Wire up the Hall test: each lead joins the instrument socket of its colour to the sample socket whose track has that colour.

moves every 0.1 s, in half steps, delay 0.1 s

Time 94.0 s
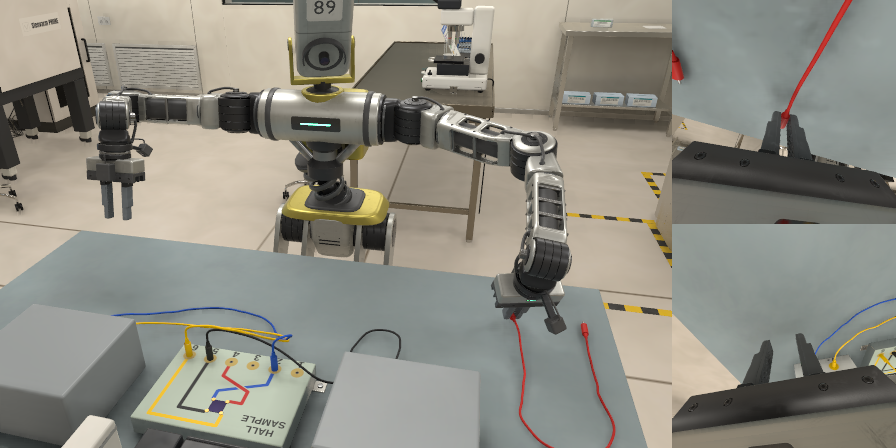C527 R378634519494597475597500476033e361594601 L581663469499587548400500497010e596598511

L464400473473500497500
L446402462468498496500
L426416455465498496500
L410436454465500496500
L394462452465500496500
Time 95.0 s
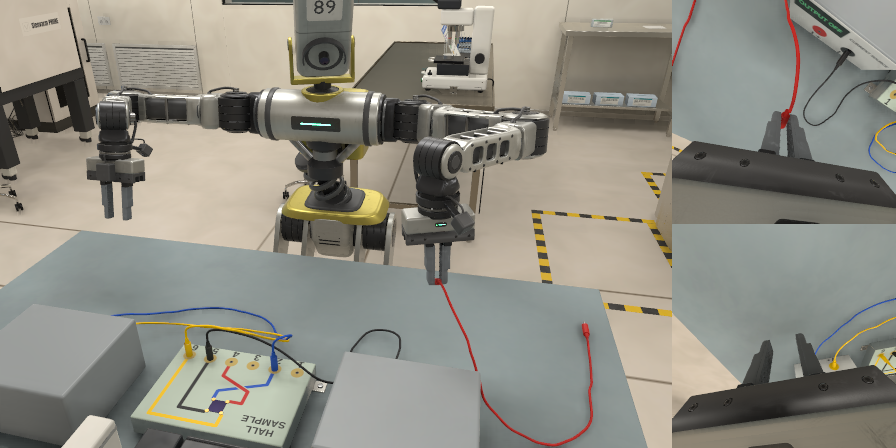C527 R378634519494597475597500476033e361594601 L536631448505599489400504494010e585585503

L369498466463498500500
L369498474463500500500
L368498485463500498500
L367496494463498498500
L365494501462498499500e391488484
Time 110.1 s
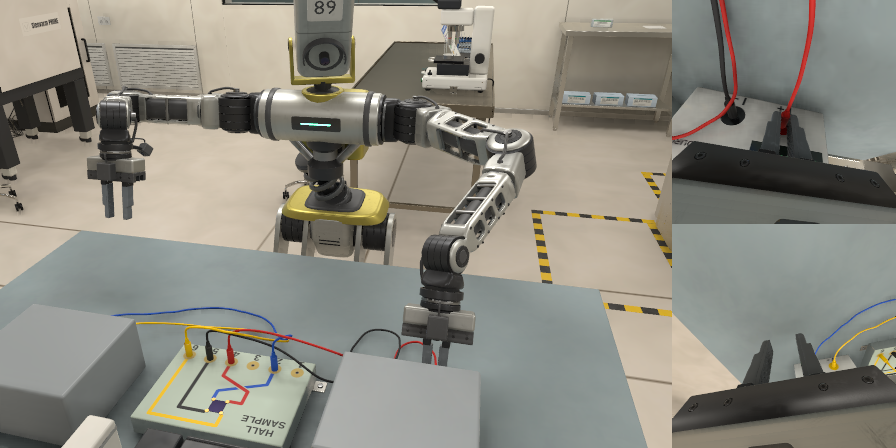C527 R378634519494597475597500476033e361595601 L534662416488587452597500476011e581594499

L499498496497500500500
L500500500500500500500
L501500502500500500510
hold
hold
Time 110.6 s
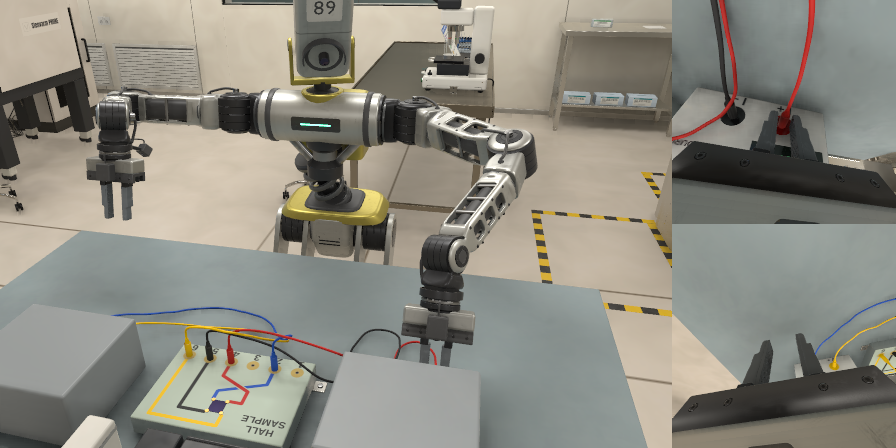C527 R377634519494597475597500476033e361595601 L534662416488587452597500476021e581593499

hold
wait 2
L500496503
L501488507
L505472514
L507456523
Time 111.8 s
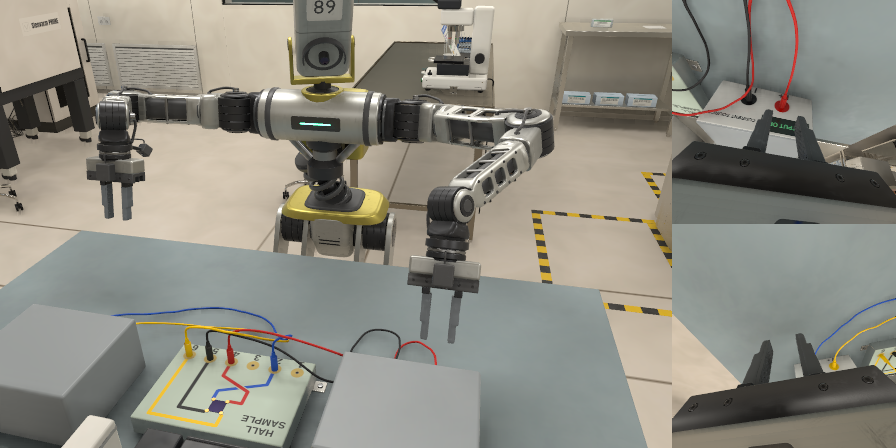C527 R378634519494597475597500476033e361594601 L538642429487587451597500476032e592585509

L514440559
L510462539
L504482520
L501494507
L501498502500500500503
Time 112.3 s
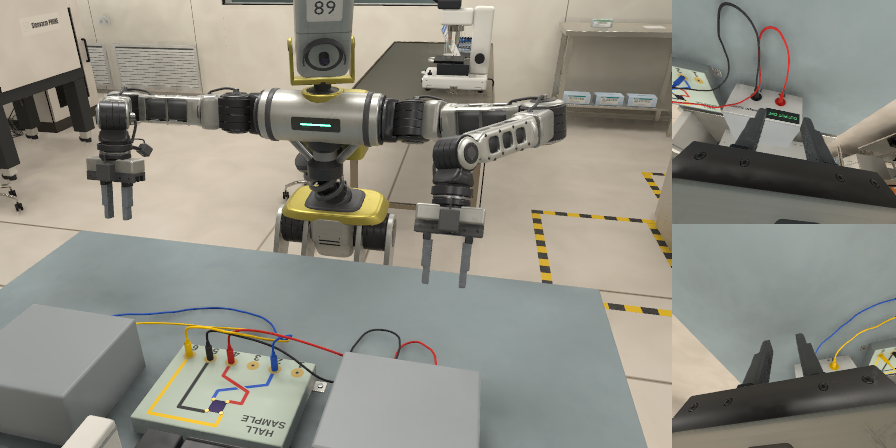C527 R378634519494597475597500476033e361595601 L541628442488587452597500476049e601583518

L500500500
hold
hold
hold
hold
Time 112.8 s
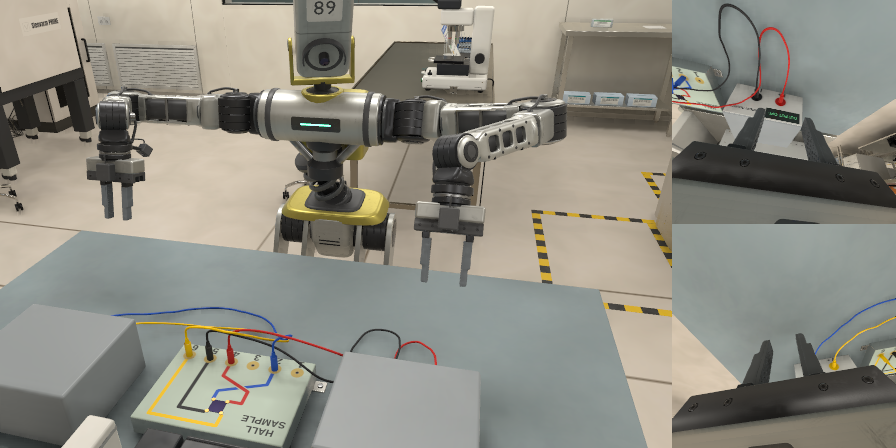C527 R378634519494597475597500476033e361595601 L541628443488587452597500476052e601583518

hold
hold
hold
hold
hold
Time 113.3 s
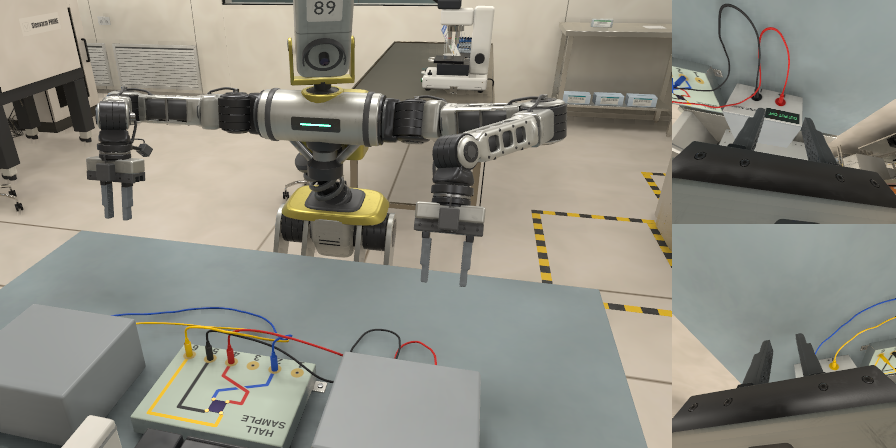C527 R378634519494597475597500476033e361595601 L541628443488587452597500476052e601583518

done
